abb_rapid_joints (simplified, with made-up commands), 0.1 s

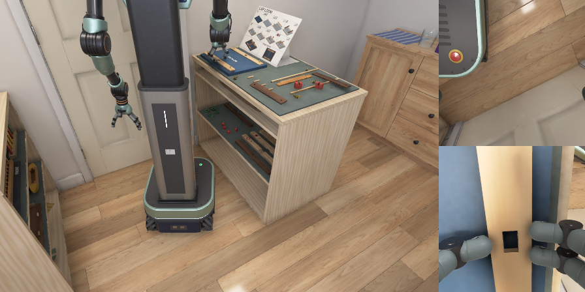R joints 11 1 79 2 -91 -120, 476 -234 836, -1 3 -100, -49 87 4, 29, tips 0 -25 130, 12 22 130, -12 22 130. L joints -32 4 66 0 -35 -89, 80 285 608, 0 6 -100, 3 100 6, 126, tips 0 75 145, 12 -74 147, -12 -74 147. Torso joints 858. Base. Camera -1190 -236 1480, 78 0 -62, 0 -100 0
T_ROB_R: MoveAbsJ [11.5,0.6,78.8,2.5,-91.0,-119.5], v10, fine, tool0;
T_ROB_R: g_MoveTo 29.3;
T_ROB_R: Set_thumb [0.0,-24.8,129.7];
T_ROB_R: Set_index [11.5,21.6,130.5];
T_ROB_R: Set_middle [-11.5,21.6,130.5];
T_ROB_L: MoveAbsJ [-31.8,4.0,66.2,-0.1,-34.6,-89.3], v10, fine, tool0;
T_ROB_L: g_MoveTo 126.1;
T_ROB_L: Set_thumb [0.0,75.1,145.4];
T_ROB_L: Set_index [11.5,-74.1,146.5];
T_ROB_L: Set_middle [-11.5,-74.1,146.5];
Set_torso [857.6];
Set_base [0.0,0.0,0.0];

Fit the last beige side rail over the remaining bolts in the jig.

T_ROB_R: MoveAbsJ [11.6,0.6,77.8,2.4,-90.1,-119.6], v40, fine, tool0;
T_ROB_R: g_MoveTo 14.8;
T_ROB_R: Set_thumb [0.0,-11.1,122.5];
T_ROB_R: Set_index [11.5,10.0,125.5];
T_ROB_R: Set_middle [-11.5,10.0,125.5];
Set_base [-0.2,0.1,0.0];
